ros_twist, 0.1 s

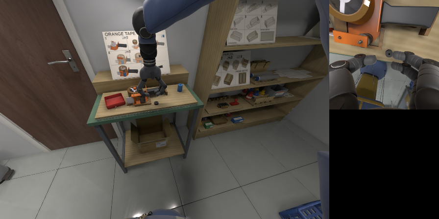R 685 96 86, 0 0 -100, 38 -92 0, 36, tips 0 -30 159, 15 28 160, -15 28 160. Base. Camera 139 1 450, 75 3 -66, 4 -100 0

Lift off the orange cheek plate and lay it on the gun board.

twist: {linear: {x: 0.008, y: 0.090, z: 0.045}, angular: {x: 0.05, y: 0.00, z: -1.58}}
gripper: {position: 0.036}
thumb: {thumb_x: 0.000, thumb_y: 0.000, thumb_z: 0.000}
index: {index_x: 0.000, index_y: 0.000, index_z: 0.000}
middle: {middle_x: 0.000, middle_y: 0.000, middle_z: 0.000}
cmd_vel: {linear: {x: 0.000, y: 0.000}, angular: {z: 0.00}}
